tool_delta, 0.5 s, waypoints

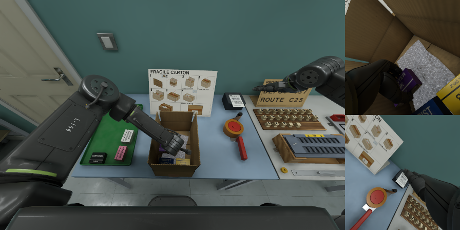R 399 386 370, 0 99 -17, 1 17 99, 24, tips 47 87 62, 22 120 81, 3 129 86, -15 119 85, -33 104 70. L -21 620 260, -22 96 -16, -6 -18 -98, 44, tips 13 -12 104, 17 -68 105, 3 -68 105, -10 -67 102, -23 -65 91. Base. Head 0 52. Camera 1529, 0 79 61, 100 0 0

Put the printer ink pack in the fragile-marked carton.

R500500500501500500501t500499501i500499500m500499501r500503496l500500500 L504496522501500501503t500501500i500499500m500499500r500499500l500497500 B500500500 E501500
